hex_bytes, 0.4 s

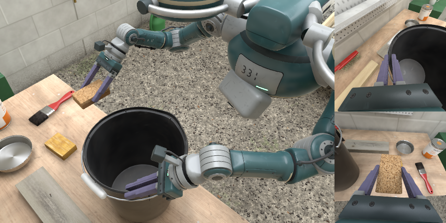R -252 653 685, -56 65 -51, -68 -1 74, 61. L -80 614 313, -78 63 6, 3 -5 100, 9. Camera 877, 1 73 68, 100 -1 0

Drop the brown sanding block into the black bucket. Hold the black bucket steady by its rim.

ADA4A96BA8F37E17305B3800800800800800800FFF
